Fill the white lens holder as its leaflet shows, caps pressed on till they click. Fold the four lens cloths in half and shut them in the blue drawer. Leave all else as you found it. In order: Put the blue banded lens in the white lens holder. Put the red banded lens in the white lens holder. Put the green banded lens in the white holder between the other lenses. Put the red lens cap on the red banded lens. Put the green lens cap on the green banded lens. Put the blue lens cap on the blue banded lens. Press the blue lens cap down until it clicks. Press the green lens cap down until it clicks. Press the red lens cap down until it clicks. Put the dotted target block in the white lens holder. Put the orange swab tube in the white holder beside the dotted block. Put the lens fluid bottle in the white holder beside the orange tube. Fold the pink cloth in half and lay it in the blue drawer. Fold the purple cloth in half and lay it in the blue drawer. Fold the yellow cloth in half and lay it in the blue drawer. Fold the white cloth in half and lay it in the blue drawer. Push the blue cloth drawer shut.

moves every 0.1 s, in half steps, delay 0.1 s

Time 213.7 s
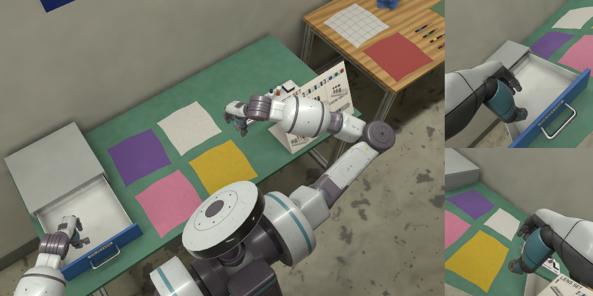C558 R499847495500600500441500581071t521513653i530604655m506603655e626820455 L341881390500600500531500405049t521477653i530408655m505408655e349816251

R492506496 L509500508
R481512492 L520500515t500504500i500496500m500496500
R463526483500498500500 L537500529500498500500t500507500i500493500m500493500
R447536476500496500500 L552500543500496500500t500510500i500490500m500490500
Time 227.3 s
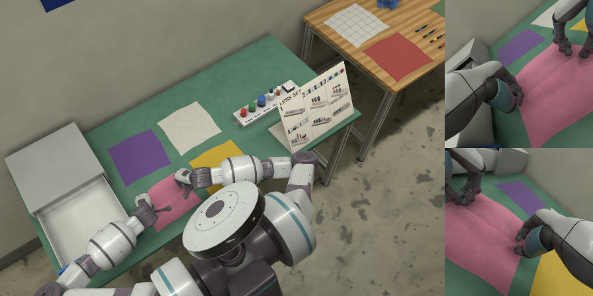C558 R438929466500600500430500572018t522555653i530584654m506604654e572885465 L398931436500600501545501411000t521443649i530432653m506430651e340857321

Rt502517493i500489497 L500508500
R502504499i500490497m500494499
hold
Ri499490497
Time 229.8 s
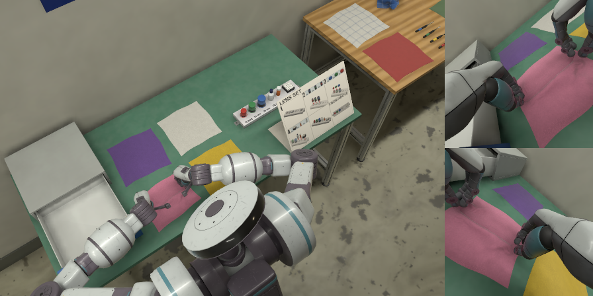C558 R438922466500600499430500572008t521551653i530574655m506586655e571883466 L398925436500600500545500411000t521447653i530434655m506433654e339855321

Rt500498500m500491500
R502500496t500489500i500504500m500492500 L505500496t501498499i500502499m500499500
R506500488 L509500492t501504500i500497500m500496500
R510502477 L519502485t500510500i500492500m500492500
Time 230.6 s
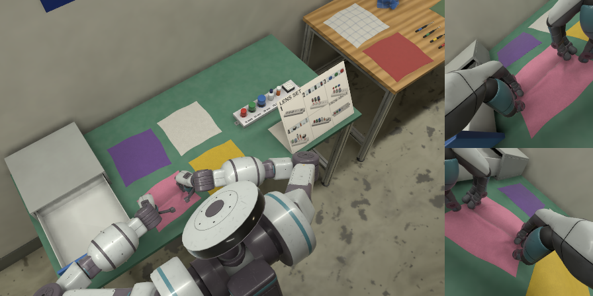C558 R441924458500600500430500572015t521541653i530575655m506576655e572885464 L404925431500600500545500411014t521459653i530425654m506424654e340857320

R514516473 L518516478e502506496
R512520480 L513520482
R510518487502498499500 L508518488
R505512493e506496498 L505512493
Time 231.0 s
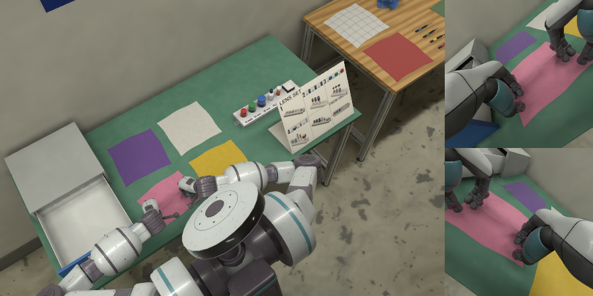C558 R444927453500600500430500572015t521541653i530575655m506576655e575887462 L407928427500600500545500410015t521460653i530424655m506424654e340858319

R502504499500500500500e503494503
R500500500
hold
hold
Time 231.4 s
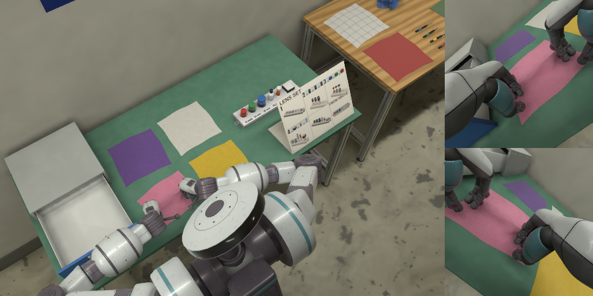C558 R444928453500600500430500571015t521541653i530575655m506576655e576887462 L408930427500600500545500410015t521460653i530424655m506424654e341859319

R500500500
hold
R500502500 L500502500
R500504500
L500504500
R500502500
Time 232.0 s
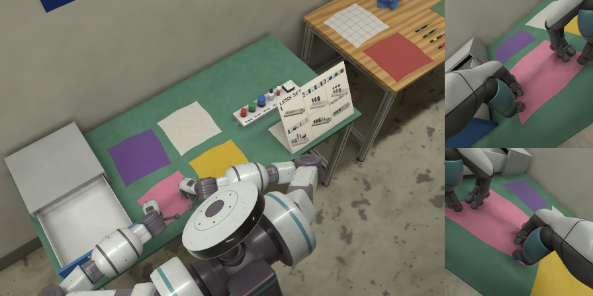C558 R444928453500600500430500571015t521541653i530575655m506576655e576887462 L408930427500600500545500410015t521460653i530424655m506424654e341859319

R500502500 L500504500
R500504500
hold
hold
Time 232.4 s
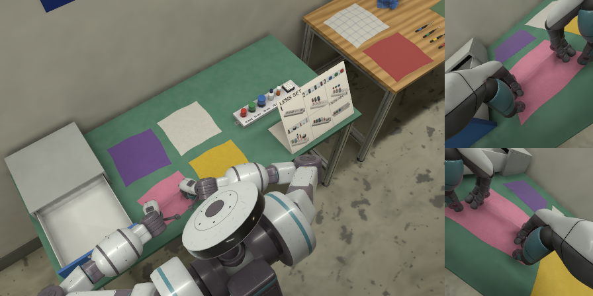C558 R444929453500600500430500571015t521541653i530575655m506576655e576887461 L408930427500600500545500410015t521460653i530424655m506424654e341860319

L502502499
R502502499i499501499 Li499500500
R503502497 L502502496
R505502493 L505504493
R507502489 L507502489
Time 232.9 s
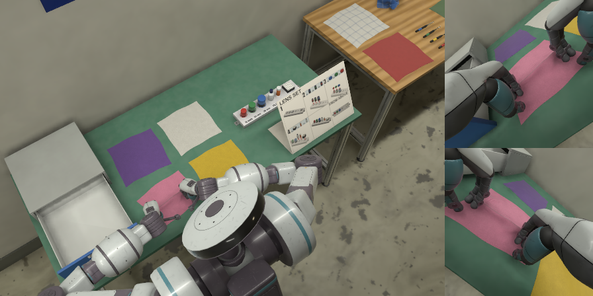C558 R445929452500600500430500571015t521541653i529576654m506576655e576887461 L408930426500600500545500410015t521459653i529424655m506424654e341860318

R510502487t500499500 L510502487
R511502486 L510502484i500502499
R511502486 L510504484i501502499
R509502485m500499499 L510502484
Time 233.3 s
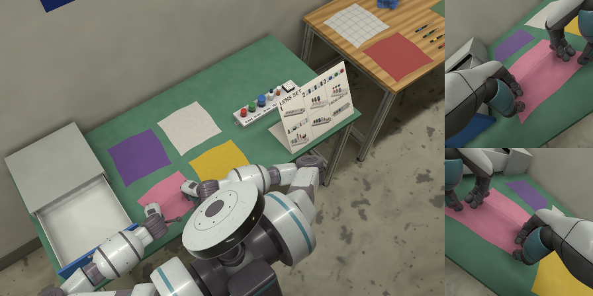C558 R447929450500600500430500571016t521541653i529576654m506576655e577887460 L410930424500600500545500410014t521459653i529424654m506424654e341860317

R509502485 L511502486
R510502484 L511502486i500499500
R510502484 L510504487t501499500i500501500m500501500
R509502485i501500501 L510502487t501496499i500503499m500502499
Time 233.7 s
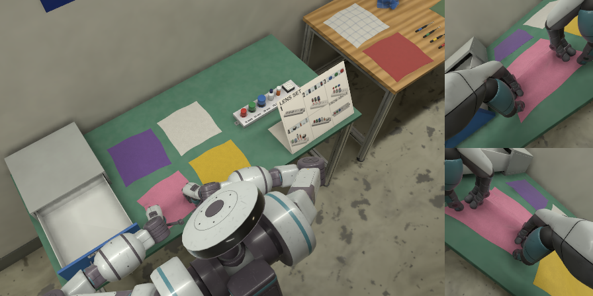C558 R449929447500600500430500571014t521541653i529576654m506575654e579888459 L412930421500600500545500410013t521457652i530425654m506424654e341861316

R508502488 L510502487t501496499
R508502488t500498501 L508504488
R505504491i500497499 L507502492t500499500
R503504495 Lt500501500
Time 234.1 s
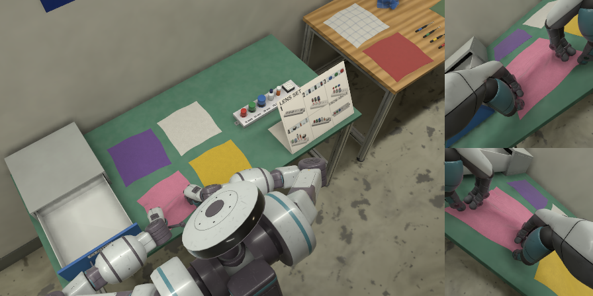C558 R450929445499600500430499571017t521540653i530578656m506575654e580888459 L413930418500600500545500411007t522453651i530427653m506426653e342862315

R503504497t500501500i500496499 L503502497t499507502i500497501m500499501
Ri500499500
Rt501499500 Li500497502m500499501
Rt501498500i500501500 Lt500506502
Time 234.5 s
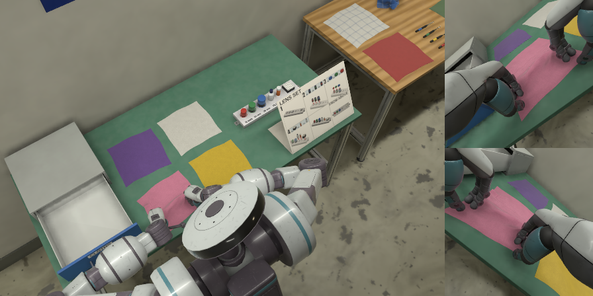C558 R451929444500600500430500571013t521542653i530575655m506575654e580888458 L414930418500600500545500411011t521456652i530425654m506425654e342862315

Rt501496500i500502500m500502501 L500502500t500508501i499495501m500497500
R498496501t501492500i500506500m500505501 L498498501t500512501i499491500m500494500
R498488504t500487500i500511500m500509500 L497492503t500517500i499486500m500491500
R495474509t500487500i500513500m500511500 L495478507t500519500i500486500m500489500
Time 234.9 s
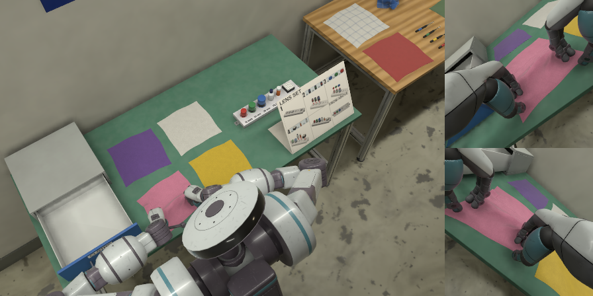C558 R451928444500600500430500571022t522537653i530579654m506579655e580888458 L414930418500600500545500410025t521465653i529419655m506421654e342862315

R492466512t500490500i500511500m500511500 L495468509t500511500m500490500
R487470518t500495500 L490470513t500503500i501497500
R482482525500498500500 L487480518500498500500t500498500
R476492534500496500500 L480490526500496500500t500497500e495488517
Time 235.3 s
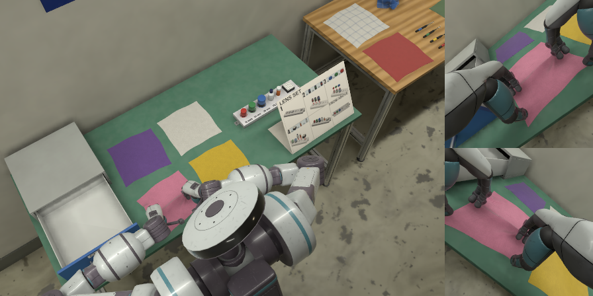C558 R449922447500600500430500571046t522525653i530591654m506590655e578887460 L412924420500600500545500411049t521478653i530408655m506410654e341860315

R472498545500496500500e484486518 L475496536500496500500e498488520
R467500555500496500500e481484518 L467496542500496500500e498490520
R466500556e480488516 L466498543500494500500e499494518
R467500552500496500500 L467500539500494500500
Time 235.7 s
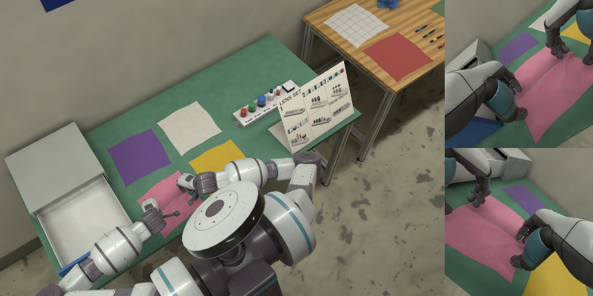C558 R443922457500600500428500569046t522525653i530592654m506591655e575884464 L407923428500600500547500412046t521476653i530409655m506409654e340858319

R472498545 L474500534500494500500
R481498534501498502500 L483500524
R489506519501498502500 L492506512501498502500
R495520507 L495520504501498502500
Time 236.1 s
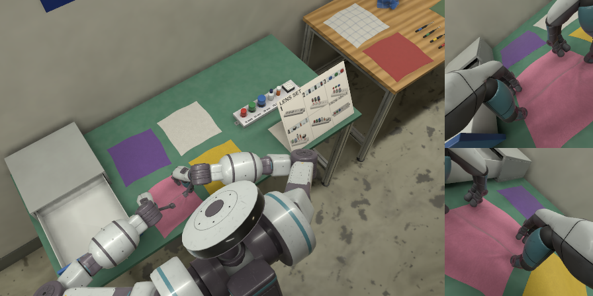C558 R437922465501600500426500568046t522525653i530592654m506591655e571883466 L402924434500600499550499414046t521476653i530409655m506409654e340858323

R498530501 L498530501
R502530499 L500528500
R500520500 L502518499
R500508500
